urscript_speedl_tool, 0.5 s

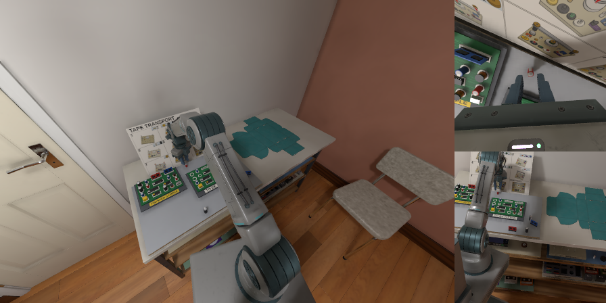R -251 661 612, 0 100 0, 46 0 89, 24. Base. Camera 727, 0 69 72, 100 0 0

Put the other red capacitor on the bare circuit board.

speedl(in_tool([-0.001, 0.000, 0.051, 0.00, 0.00, 0.00]), a=5)
rq_move(199)
set_base([0.000, 0.000, 0.000])
